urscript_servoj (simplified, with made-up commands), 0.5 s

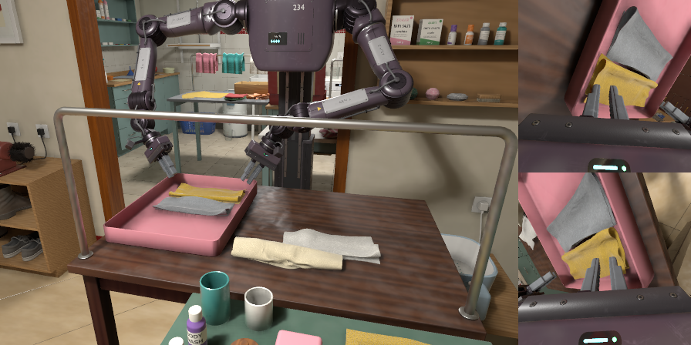R joints 17 85 -74 93 -14 28 120, 324 -373 76, 25 59 -77, -31 -70 -64, 14. L joints 39 27 -95 101 -21 -38 147, 321 -99 77, 22 -51 -83, 34 -76 56, 14. Torso joints 890. Base. Camera 1380 200 510, -91 -22 -35, -24 97 0
right: servoj([0.2978, 1.4774, -1.2914, 1.6145, -0.2510, 0.4943, 2.1028])
right: rq_move(223)
left: servoj([0.6794, 0.4694, -1.6495, 1.7633, -0.3648, -0.6651, 2.5596])
left: rq_move(223)
set_torso([0.890])
set_base([0.000, 0.000, 0.0000])

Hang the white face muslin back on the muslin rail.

right: servoj([0.3011, 1.5930, -1.2770, 1.7150, -0.2487, 0.5112, 2.1370])
right: rq_move(213)
left: servoj([0.7076, 0.5207, -1.6062, 1.8858, -0.4679, -0.7158, 2.6404])
left: rq_move(214)
set_torso([0.891])
set_base([0.000, 0.000, 0.0001])
